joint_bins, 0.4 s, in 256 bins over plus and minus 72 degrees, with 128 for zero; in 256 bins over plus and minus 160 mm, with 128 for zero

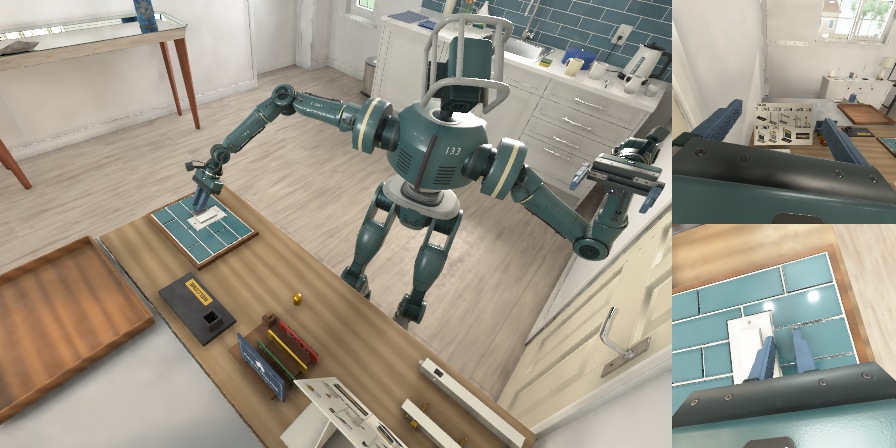R joints 15 92 -52 69 -54 23 -27, 399 -708 48, 57 -16 -81, -28 -96 0, 25. L joints 20 66 59 129 -85 84 5, 323 380 548, 95 -32 -7, -32 -93 -18, 110. Torso joints 358. Base. Camera 1057 99 936, -66 -26 -70, -45 89 9

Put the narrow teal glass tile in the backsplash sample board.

128 125 129 126 126 129 129 38 128 128 128 128 128 128 128 255 128 128 128 128
